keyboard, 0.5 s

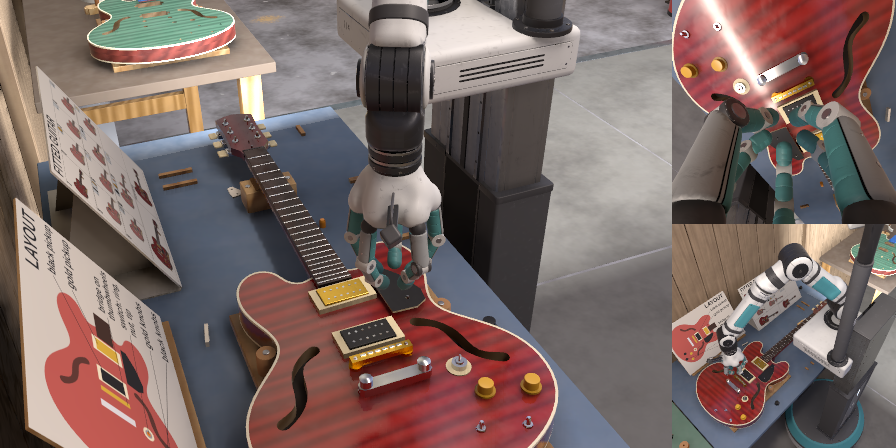R 54 577 745, 0 100 0, -50 0 87, 28, tips 0 -22 146, 20 -6 146, 13 18 146, -13 18 146, -20 -6 146. Base. Camera 802, -2 56 83, 100 3 0

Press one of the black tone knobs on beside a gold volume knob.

> a130 r1 w51 e7 thumb 0 0 1
